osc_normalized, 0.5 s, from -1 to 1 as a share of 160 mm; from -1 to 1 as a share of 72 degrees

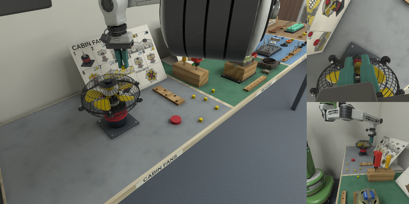R 817 -122 205, 0 0 -100, -73 -68 0, 13. Base. Camera 175 215 531, 65 -48 -59, -63 -78 -7

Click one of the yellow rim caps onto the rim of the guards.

[0.204, 0.242, -0.107, -0.002, 0.001, 0.205, 0.99, 0.000, 0.000, 0.000]
